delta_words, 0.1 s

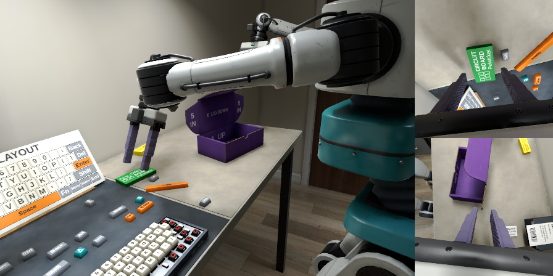R 153 143 1074, -32 89 -32, -70 1 71, 30. L -229 318 705, -27 91 -32, 76 0 -64, 78. Base. Camera 367, -1 33 94, 100 4 0

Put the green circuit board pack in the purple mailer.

R right 0 L left 7 down 23 near 9 tipaway 0 B500500500
